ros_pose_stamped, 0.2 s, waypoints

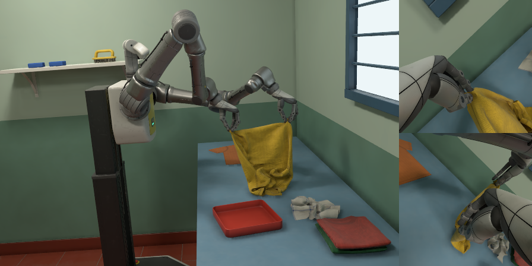R 497 -95 1087, -1 0 -100, 98 22 0, 0, tips 18 47 132, 26 61 136, 7 59 134, -12 55 131. L 766 -108 1112, -1 1 -100, -98 19 1, 0, tips 18 -45 133, 25 -60 135, 6 -60 135, -11 -55 131. Base. Camera 363 -1894 1482, 0 98 -22, 100 -1 -7
right_pose: {position: {x: 0.4966, y: -0.0950, z: 1.0873}, orientation: {x: -0.624, y: -0.781, z: 0.001, w: 0.003}}
right_gripper: {position: 0.0000}
right_thumb: {thumb_x: 0.0182, thumb_y: 0.0473, thumb_z: 0.1322}
right_index: {index_x: 0.0256, index_y: 0.0608, index_z: 0.1356}
right_middle: {middle_x: 0.0067, middle_y: 0.0594, middle_z: 0.1340}
right_ring: {ring_x: -0.0118, ring_y: 0.0553, ring_z: 0.1314}
left_pose: {position: {x: 0.7664, y: -0.1079, z: 1.1115}, orientation: {x: 0.636, y: -0.772, z: -0.006, w: 0.000}}
left_gripper: {position: 0.0000}
left_thumb: {thumb_x: 0.0177, thumb_y: -0.0445, thumb_z: 0.1326}
left_index: {index_x: 0.0250, index_y: -0.0597, index_z: 0.1355}
left_middle: {middle_x: 0.0059, middle_y: -0.0601, middle_z: 0.1346}
left_ring: {ring_x: -0.0115, ring_y: -0.0548, ring_z: 0.1313}
base: {forward: 0.0000, left: 0.0000, turn_left: 0.000}

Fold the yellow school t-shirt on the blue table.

right_pose: {position: {x: 0.4964, y: -0.0943, z: 1.0871}, orientation: {x: -0.624, y: -0.781, z: 0.003, w: 0.001}}
right_gripper: {position: 0.0003}
right_thumb: {thumb_x: 0.0181, thumb_y: 0.0575, thumb_z: 0.1282}
right_index: {index_x: 0.0235, index_y: 0.0503, index_z: 0.1316}
right_middle: {middle_x: 0.0066, middle_y: 0.0581, middle_z: 0.1337}
right_ring: {ring_x: -0.0118, ring_y: 0.0552, ring_z: 0.1314}
left_pose: {position: {x: 0.7665, y: -0.1067, z: 1.1114}, orientation: {x: 0.636, y: -0.771, z: -0.004, w: 0.000}}
left_gripper: {position: 0.0003}
left_thumb: {thumb_x: 0.0188, thumb_y: -0.0562, thumb_z: 0.1281}
left_index: {index_x: 0.0231, index_y: -0.0496, index_z: 0.1315}
left_middle: {middle_x: 0.0058, middle_y: -0.0564, middle_z: 0.1328}
base: {forward: 0.0001, left: -0.0001, turn_left: 0.001}
